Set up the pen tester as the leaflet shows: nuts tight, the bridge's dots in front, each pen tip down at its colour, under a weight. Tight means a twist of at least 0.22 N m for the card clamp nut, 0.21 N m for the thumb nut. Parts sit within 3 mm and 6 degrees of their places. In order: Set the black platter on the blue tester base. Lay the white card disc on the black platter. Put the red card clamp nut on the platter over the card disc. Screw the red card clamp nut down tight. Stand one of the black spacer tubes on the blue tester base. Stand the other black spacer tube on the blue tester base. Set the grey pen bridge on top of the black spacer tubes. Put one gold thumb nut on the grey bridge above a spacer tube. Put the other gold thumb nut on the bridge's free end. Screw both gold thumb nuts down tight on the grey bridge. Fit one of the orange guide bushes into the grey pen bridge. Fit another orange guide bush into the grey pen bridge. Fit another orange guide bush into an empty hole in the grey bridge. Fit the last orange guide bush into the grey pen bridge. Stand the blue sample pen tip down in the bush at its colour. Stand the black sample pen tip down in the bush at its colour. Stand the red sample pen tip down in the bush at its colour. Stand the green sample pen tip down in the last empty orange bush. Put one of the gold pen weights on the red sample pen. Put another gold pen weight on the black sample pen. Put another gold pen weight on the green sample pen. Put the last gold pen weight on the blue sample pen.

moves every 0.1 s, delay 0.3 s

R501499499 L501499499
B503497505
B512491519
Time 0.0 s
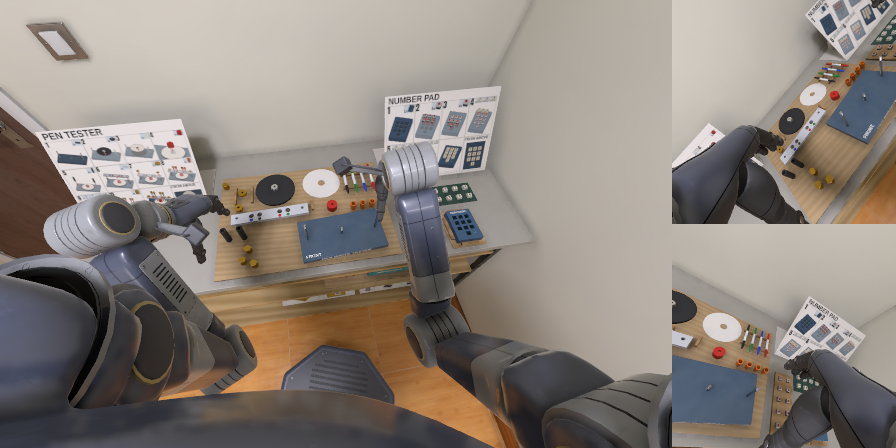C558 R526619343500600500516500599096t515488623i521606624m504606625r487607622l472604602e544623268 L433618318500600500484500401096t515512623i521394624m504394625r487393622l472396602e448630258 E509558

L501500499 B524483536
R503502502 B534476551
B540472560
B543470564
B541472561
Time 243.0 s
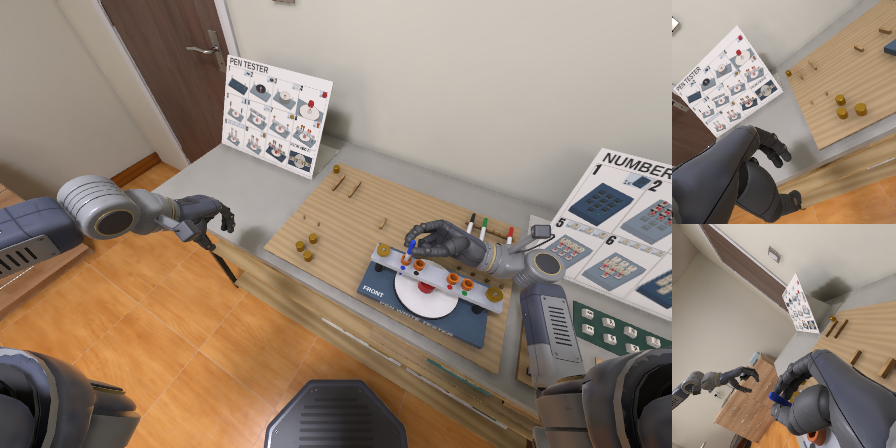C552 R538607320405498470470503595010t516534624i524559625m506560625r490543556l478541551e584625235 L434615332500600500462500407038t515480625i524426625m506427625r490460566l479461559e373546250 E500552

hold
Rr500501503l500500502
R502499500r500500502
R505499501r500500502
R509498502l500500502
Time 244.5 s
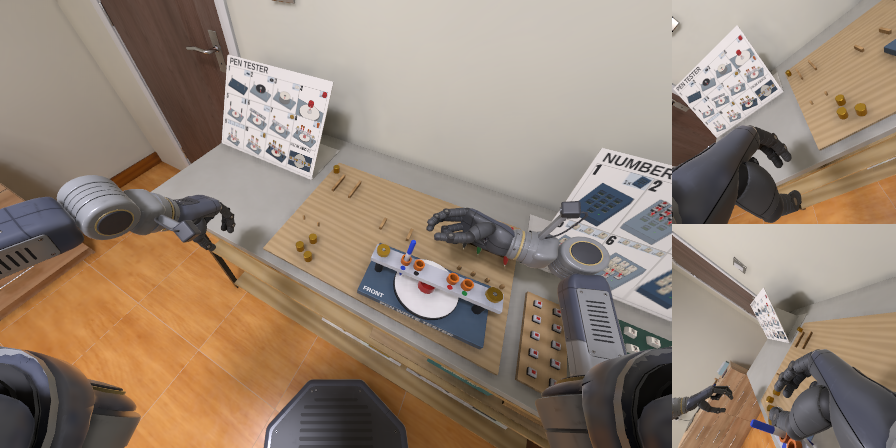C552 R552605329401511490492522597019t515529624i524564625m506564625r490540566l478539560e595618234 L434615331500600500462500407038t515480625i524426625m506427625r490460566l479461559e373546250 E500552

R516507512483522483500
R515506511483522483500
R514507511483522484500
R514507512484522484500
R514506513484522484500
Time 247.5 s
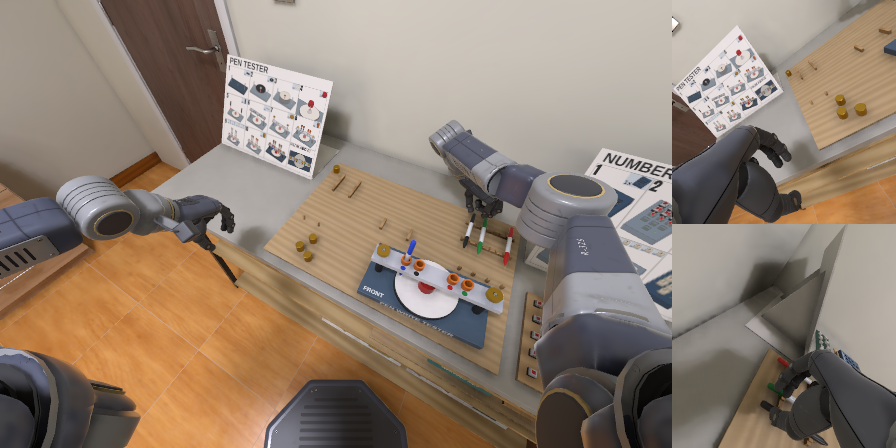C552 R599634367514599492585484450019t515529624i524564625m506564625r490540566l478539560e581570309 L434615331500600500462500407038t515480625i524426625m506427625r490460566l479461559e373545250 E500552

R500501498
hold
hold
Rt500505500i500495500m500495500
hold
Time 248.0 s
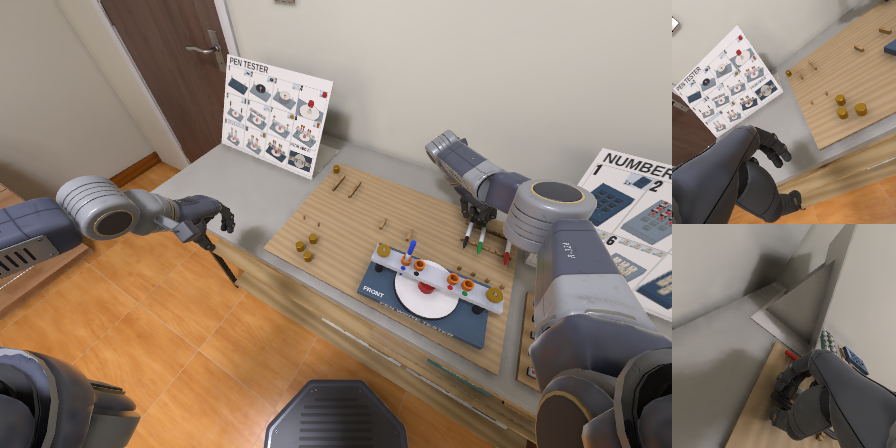C552 R598640367514599492585484450019t515529624i524564625m506564625r490540566l478539560e578573310 L434615331500600500462500407038t515480625i524426625m506427625r490460566l479461559e373545249 E500552

Rt500505500i500495500m500495500
Rt500505500i500495500m500495500
Rt499505500i500495500m500499500
Rt500501499i500499499m500498499
Rt500506498i499497499m500496498r500500499l501500499
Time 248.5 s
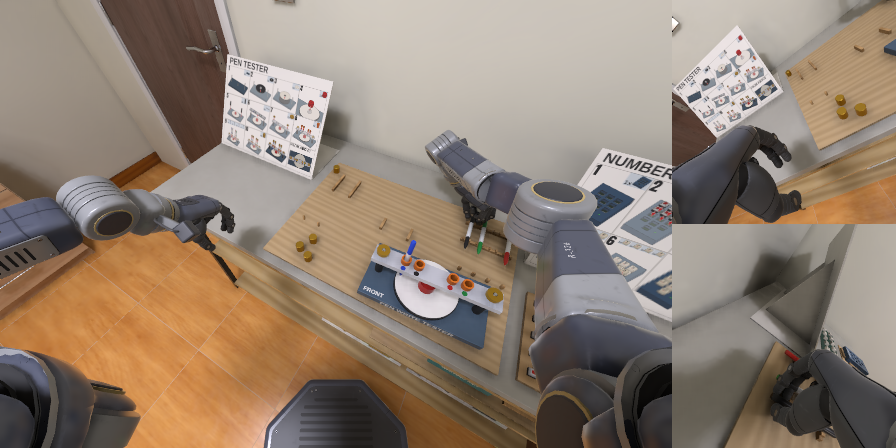C552 R598640367514599492585484450009t516535625i524559626m506559626r490540566l478539560e578573310 L434615331500600500462500407038t515480625i524426625m506427625r490460566l479461559e373545249 E500552

Rt501511496i499496498m499494497r500500497l501500497
Rt501513496i499494498m499493497
R500497499r500500497l501500497
R500494499t502513496i499494498m500493497r500500497l501501497
R500490499r500500497
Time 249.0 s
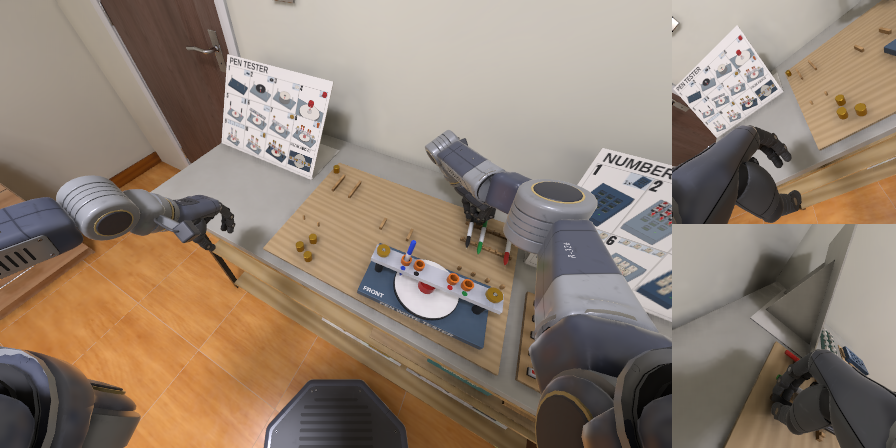C552 R598640367514599492585484450006t515536624i524557625m506558625r490540564l479539558e578573310 L434615331500600500462500407038t515480625i524426625m506427625r490460566l479461559e373545249 E500552

R499487497r500500497l500500498
R495482493501499501500r500500497l500500498
R490479488503497503500e527484489
R488480484506492507500r500501498l500501498
R487483482508488509500
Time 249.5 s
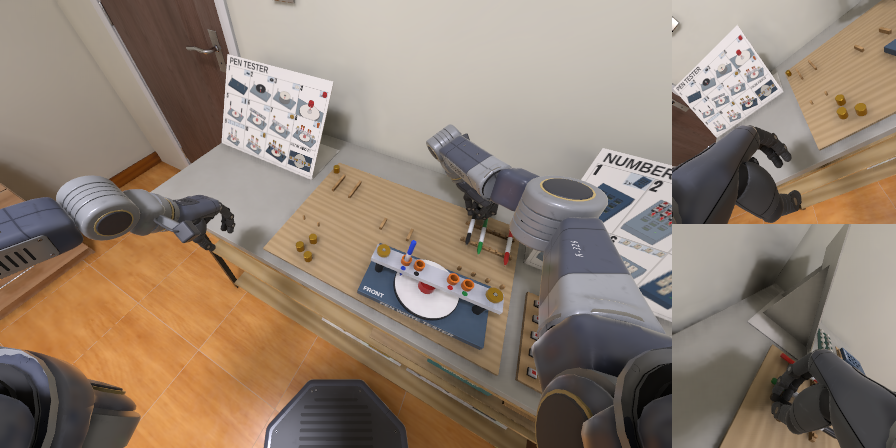C552 R597636366514599492586484451005t516536624i524557625m507557625r490540560l479539554e580571309 L434615331500600500462500407038t515480625i524426625m506427625r490460566l479461559e373545249 E500552

R487484482509487510500
R486483481511484513500r500501499l500501499
R484481479514479516500
R484481478516477518500e542499448
R485482479516477518500r499501499l500501500e535503447
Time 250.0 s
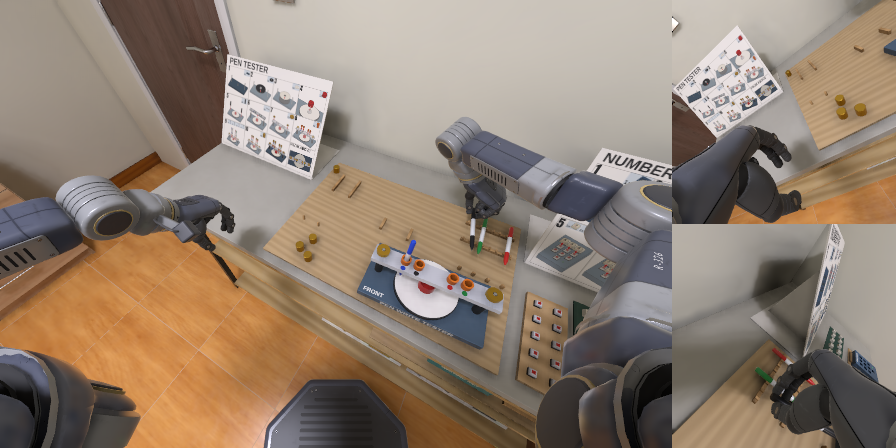C552 R590626359500600507594503467005t516536624i524557625m507557625r490541558l479541552e599564299 L434615331500600500462500407038t515480625i524426625m506427625r490460566l479461559e373545250 E500552

R485484481516477518500e529510444
R485486482516476518500
R486486483517476518500
R487486484517477518500
R488486484516477518500
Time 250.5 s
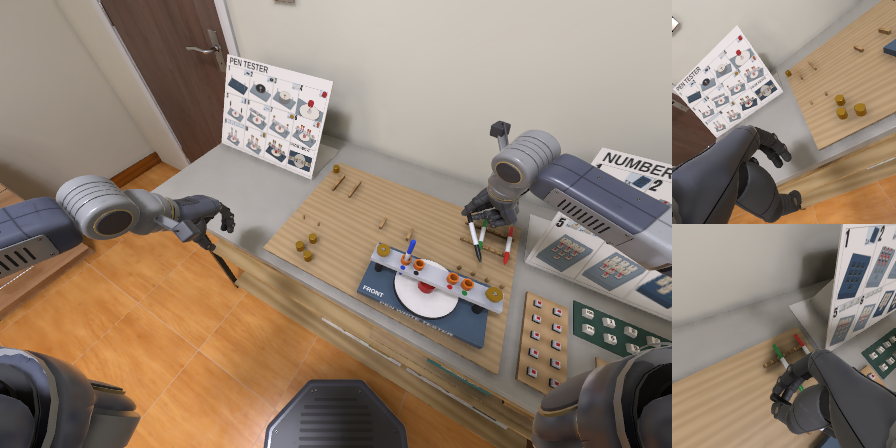C552 R580616349461588527592537514005t516536624i524557625m507557625r490542556l478542551e620565271 L434615331500600500462500407038t515480625i524426625m506427625r490460566l479461559e373546250 E500552

R487487485516477518500
R487487486517477517500e488534461
R487487486517477517500
R486487486516477517500
R485486486517476518500
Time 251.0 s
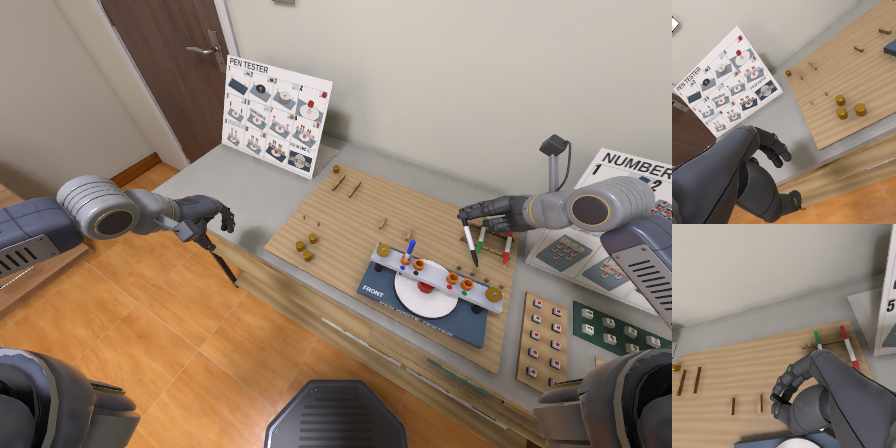C552 R571608341423559525559550563005t516536624i524557625m507557625r490542556l478542551e622582242 L434615332500600500462500407038t515480625i524426625m506427625r490460566l479461559e372545250 E500552

R485485485517476518500
R483485485517477517500
R481484484517477517500
R479483483517476517500
R477481481516477516500
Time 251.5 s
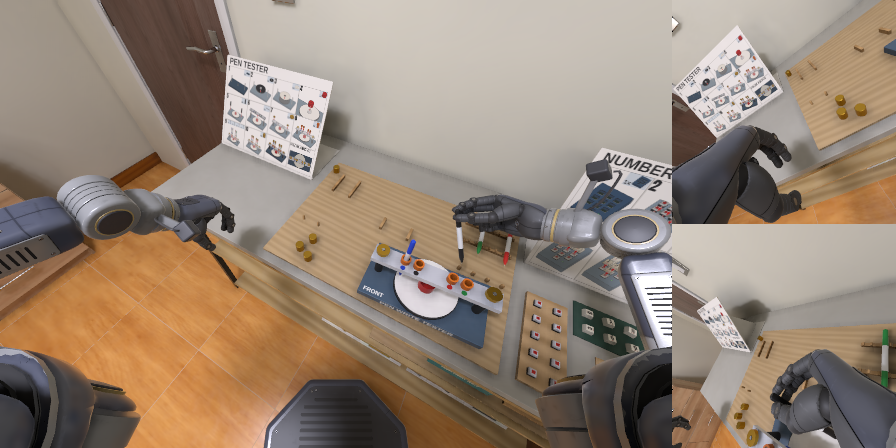C552 R562599332403526500510537593005t516536624i524557625m507557625r490542556l478542551e612601233 L434615332500600500462500407038t515480625i524426625m506427625r490460566l479461559e373546250 E500552

R475479479515479516500e489511517
R477480479510485511500
R480484481505492506500
R485491485
R490498490501499501500
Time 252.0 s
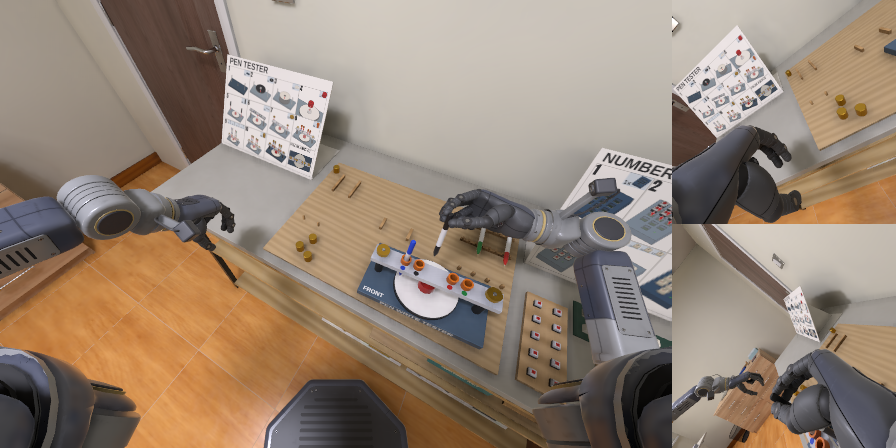C552 R550588321407502464465504593005t516536624i524557625m507557625r490542556l478542551e603612241 L434615331500600500462500407038t515480625i524426625m506427625r490460566l479461559e373545250 E500552

R495501495
hold
hold
hold
hold
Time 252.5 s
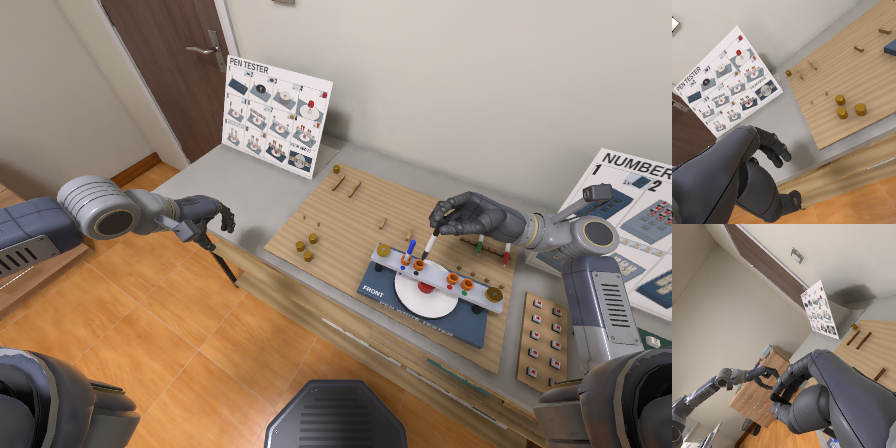C552 R544585316408500460460500592005t516536624i524557625m507557625r490542556l478542551e600615240 L434615332500600500462500407038t515480625i524426625m506427625r490460566l479461559e373546250 E500552

R501502499499500501500i498493498m499495498r500501499
R502504500497500502500
R502505501497500502500
R501505500
R500505500
R500505499
R500505499
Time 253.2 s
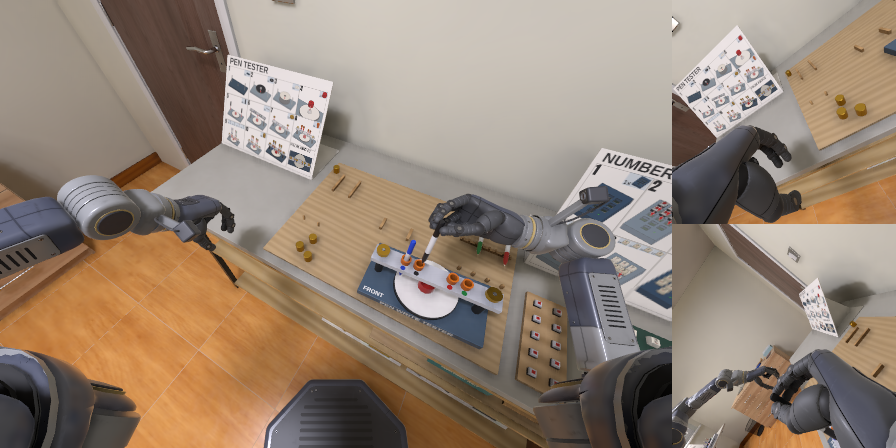C552 R545586316408497460460502592005t516536624i523557626m506557625r490543556l478542551e599616240 L434615332500600500462500407038t515480625i524426625m506427625r490460566l479461559e373546250 E500552

R500504499
R500504499
R500504499
R500505499
R500505499
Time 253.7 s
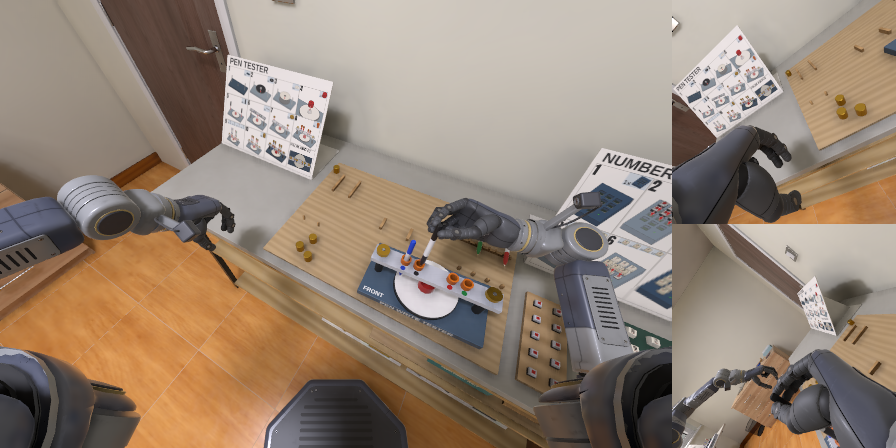C552 R545589317408496460460502592005t516536624i523557626m506557625r490543556l478542551e598617239 L434615332500600500462500407038t515480625i524426625m506427625r490460566l479461559e373546250 E500552

R501505499
R501504499
R500503499e501499499
Re502499499
hold
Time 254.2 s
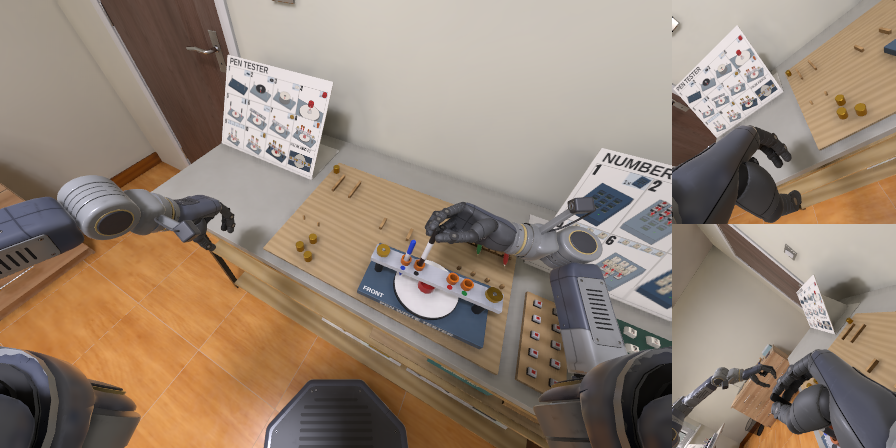C552 R545592317408496460460502592005t515536624i523557626m506557625r490543556l478542551e596618239 L434615332500600500462500407038t515480625i524426625m506427625r490460566l479461559e373546250 E500552

hold
hold
R500506499
R500513499
R500518499
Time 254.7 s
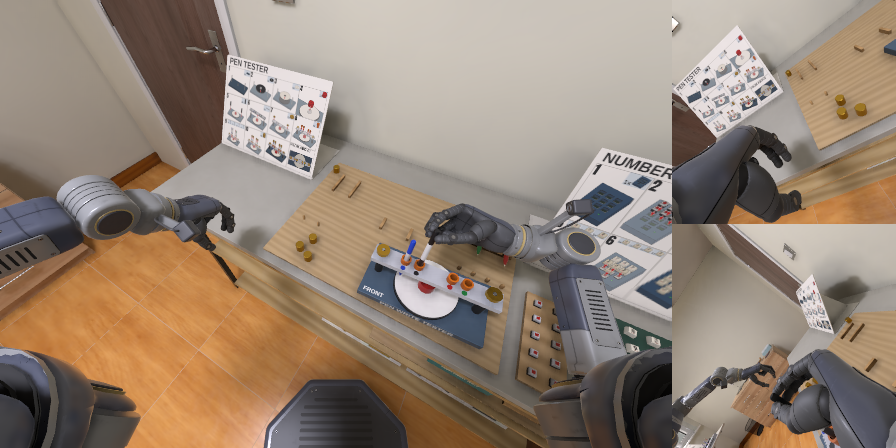C552 R545593317408496460460502592005t515536624i523557626m506557625r490543556l478542551e597618238 L434615332500600500462500407038t515480625i524426625m506427625r490460566l479461559e373545250 E500552

R501521499
R500521498
R500518499e496502498
R500513499e499500499
R501509499
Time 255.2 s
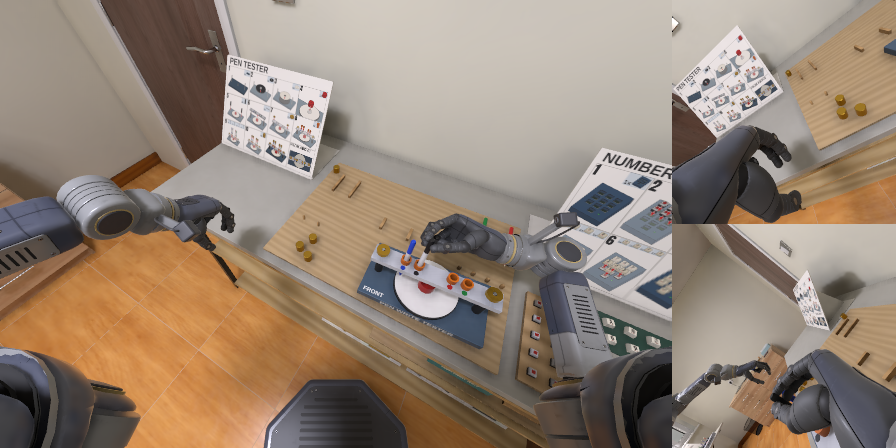C552 R545601317408496460460502592005t515536624i523557626m506557625r490543556l478542551e593620238 L434615332500600500462500407038t515480625i524426625m506427625r490460566l479461559e373545250 E500552

R500505499
hold
hold
R501501499t499513495i499493497m500495498
hold
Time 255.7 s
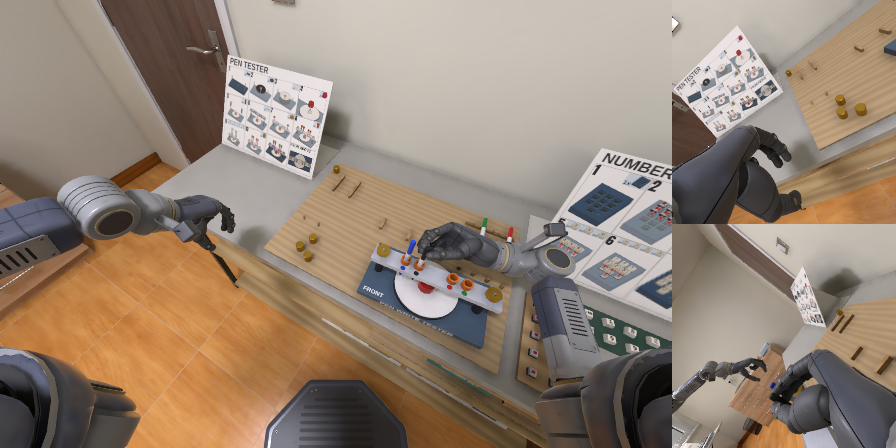C552 R545607317408496460460502592005t516536624i523557626m506557625r490543556l478542551e592621237 L434615332500600500462500407038t515480625i524426625m506427625r490460566l479461559e373546250 E500552

R500500499
hold
hold
hold
R500500499
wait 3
Rt499512496
Rt500506498i499497499m500498499
Rt500499500i500501500m500501500
Rt500498500i500502500m500502500
Rt500497500i500503500m500503500
Rt500497500i500504500m500504500
Rt500496500i500505500m500505500r500498502l500499502
Rt499497500m500503500r500499504l500499503
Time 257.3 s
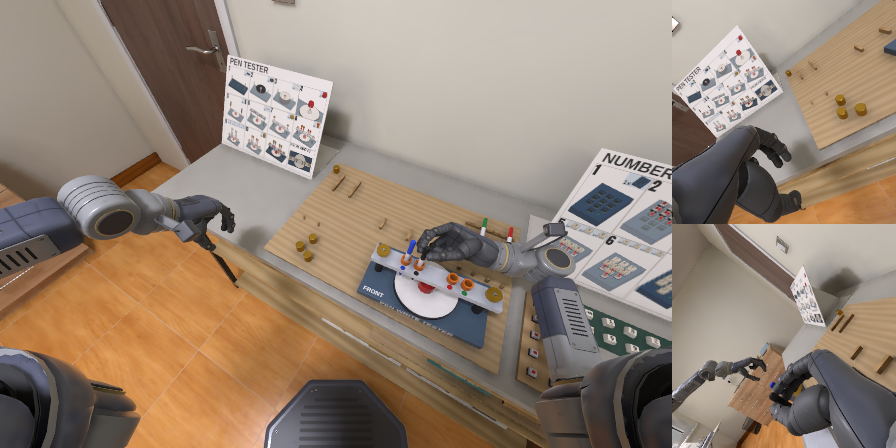C552 R545607316408496460460502592009t516534624i524559625m506559626r490543556l478542551e592621237 L434615332500600500462500407038t515480625i524426625m506427625r490460566l479461559e373546250 E500552

Rr500497504l501498505
R502499500r500499505l500499503
R505500501r500500504l501498503
R508498502r500500504l501499503
R512495504r500500502
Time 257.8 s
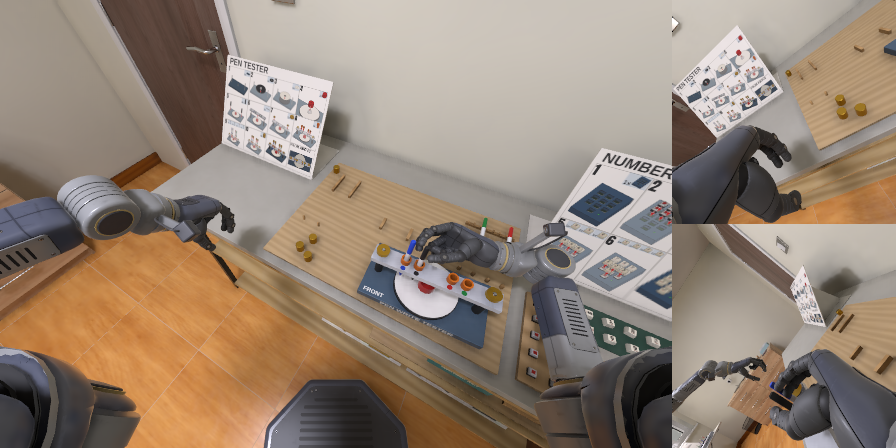C552 R545607316408496460460502592019t515530624i524564625m506564626r490540560l478540555e592621237 L434615332500600500462500407038t515480625i524426625m506427625r490460566l479461559e373546250 E500552

R513490505r500500502l500500502
R511483504
R518481507497504497500r500500501
R532485513493510493500e522482498
R542488517489516488500e527476493
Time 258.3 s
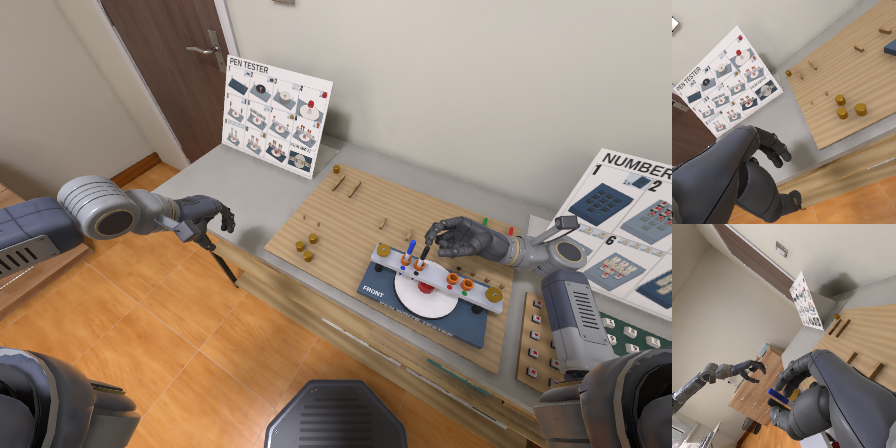C552 R550604319408497460460502592019t515530624i524564625m506564626r490540565l479539559e595619239 L434615332500600500462500407038t515480625i524426625m506427625r490460566l479461559e373546250 E500552

R545490517486520485500e527472489
R543491516484522483500
R539491515483523483500
R535491514484523483500
R533492514484522482500
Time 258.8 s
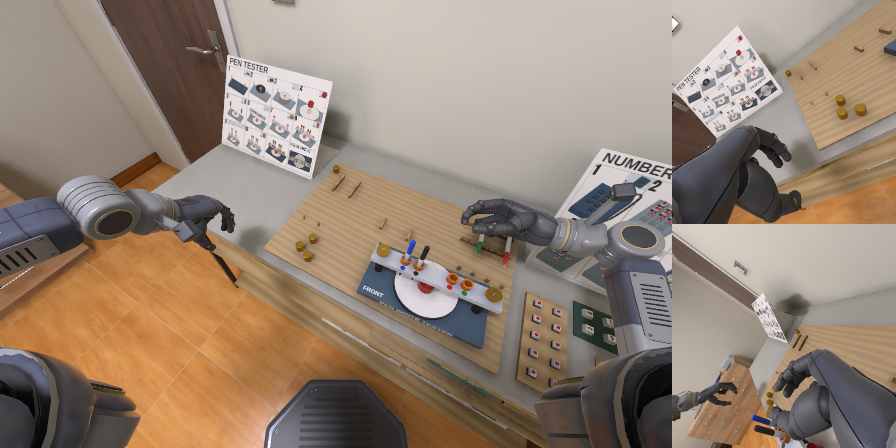C552 R569597328402510484487525596019t515530624i524564625m506564626r490540566l478539559e607608237 L434615331500600500462500407038t515480625i524426625m506427625r490460566l479461559e372546250 E500552

R532492513484522482500e524452496
R530492513484523483500
R529492513484523483500
R528492513483522483500
R527492513483522482500
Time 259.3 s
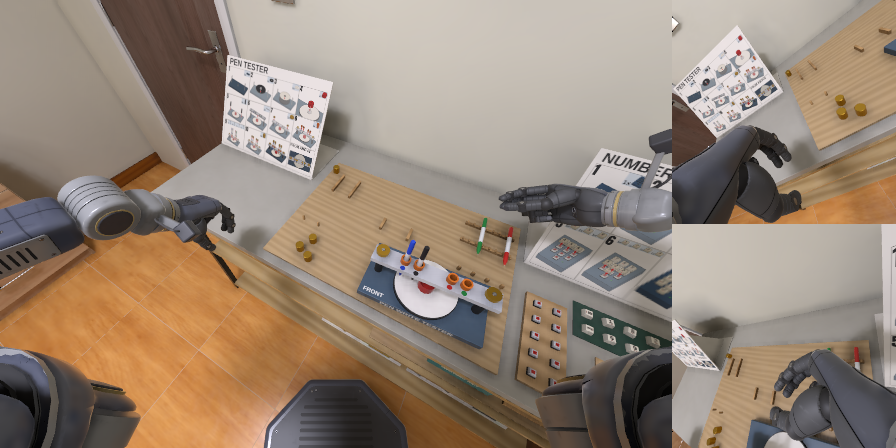C552 R589594337411543517538549578019t515530624i524564625m506564626r490540566l478539559e620587233 L434615332500600500462500407038t515480625i524426625m506427625r490460566l479461559e372546250 E500552

R527492514484523482500e504443529
R528493515484523483500e499446535
R528493515484523483500
R527498515484523482500
R526506515483522482500e486484554
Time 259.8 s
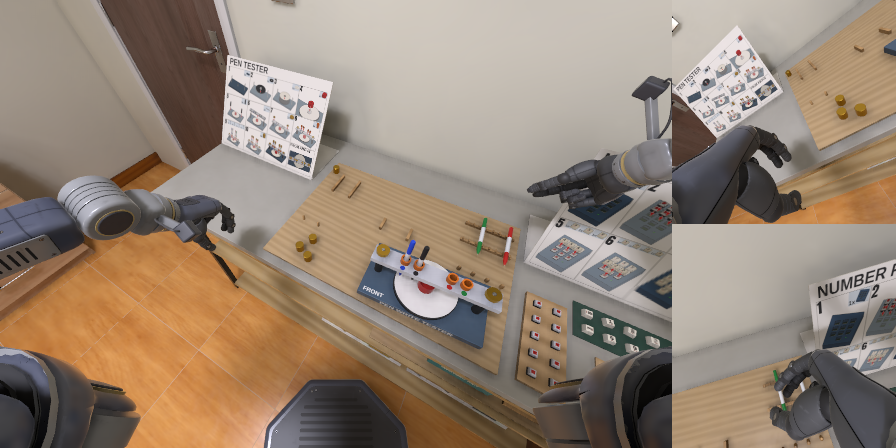C552 R605591346442576530580547537019t515530624i524564625m506564626r490540566l478539559e626558242 L434615332500600500462500407038t515480625i524426625m506427625r490460566l479461559e372546250 E500552

R519520512483522482500e484501556
R508534507483523483500e481510555
R501543503483523483500
R497549501483522482500
R496550500485519484500
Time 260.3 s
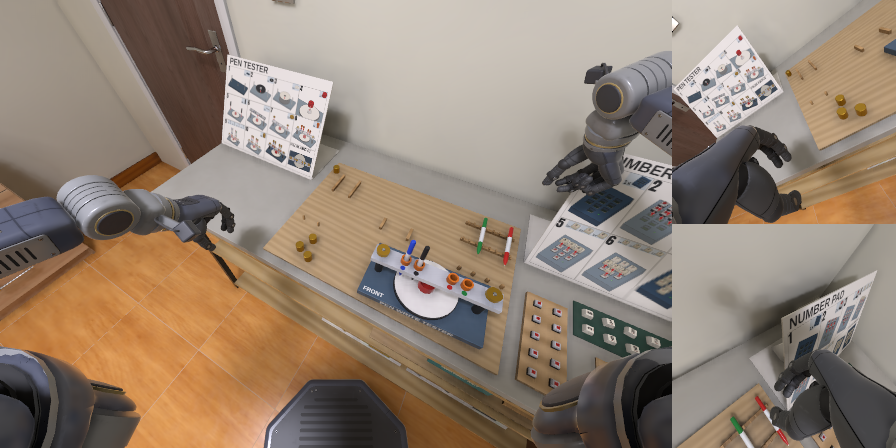C552 R620597353482596519597521487019t515530624i524564625m506564626r490540566l478539559e620543267 L434615331500600500462500407038t515480625i524426625m506427625r490460566l479461559e373545250 E500552

R496548500488516487500
R498543499492511491500e473526529
R499535498
R500526498
R500518498
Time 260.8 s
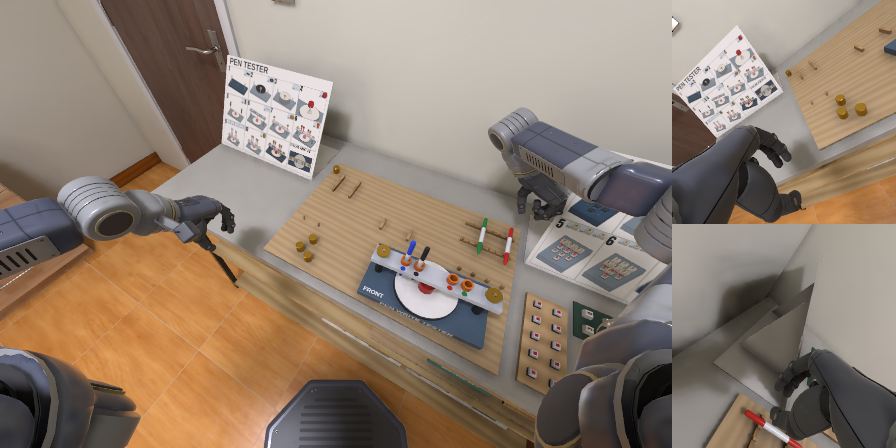C552 R621620353511599496588489453019t515530624i524564625m506564626r490540566l478539559e606556293 L434616331500600500462500407038t515480625i524426625m506427625r490460566l479461559e373546250 E500552

R499510499
R499504499
hold
hold
R500501499
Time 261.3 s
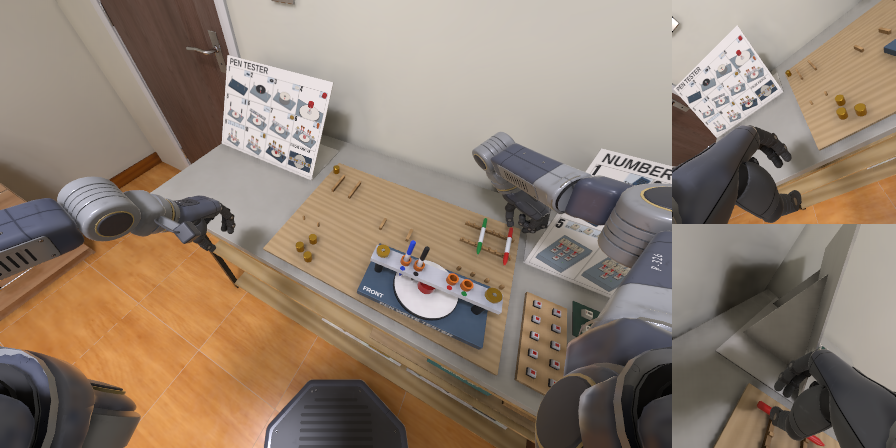C552 R620633353514599492585484451019t515530624i524564625m506564626r490540566l478539559e601564297 L434616331500600500462500407038t515480625i524426625m506427625r490460566l479461559e372546250 E500552

R500508501
R499515502
R499516501
R500513500500501500500
R500507499
R499502498500500500500
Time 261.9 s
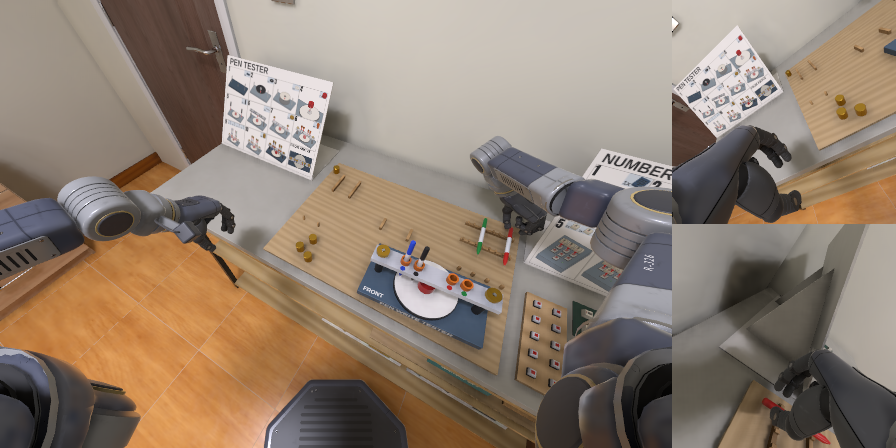C552 R620637354514599492586484451019t515530624i524564625m506564626r490540566l478539559e600566298 L434616331500600500462500407038t515480625i524426625m506427625r490460566l479461559e373546250 E500552

hold
hold
Rt500503500i500495500m500495500
Rt500504500
Rt500504500i500494500m500494500
